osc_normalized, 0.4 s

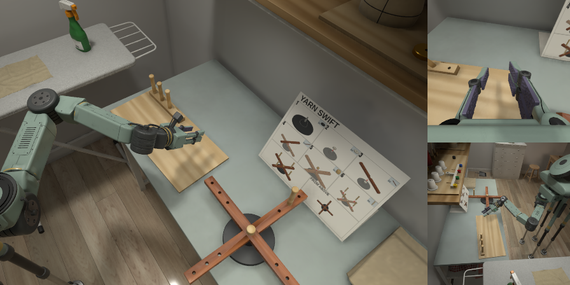R 801 -114 133, 81 -3 -59, -3 -100 1, 40. Base. Camera 322 -614 983, 46 39 -80, 65 -76 0

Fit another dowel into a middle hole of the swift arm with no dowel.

[0.039, 0.590, 0.042, 0.005, 0.005, 0.067, 0.33, 0.000, 0.000, 0.000]
